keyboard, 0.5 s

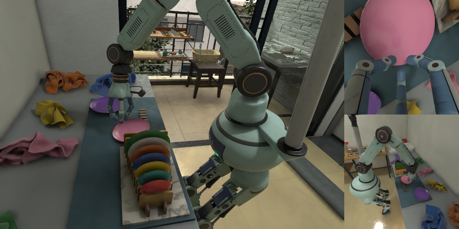R -163 484 711, 2 97 -25, -72 -15 -67, 24, tips 0 -20 146, 17 10 147, -18 10 146. Base. Camera 548, 5 53 85, 100 -9 0

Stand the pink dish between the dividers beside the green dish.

> d16 r5 w23 k10 q18 j4
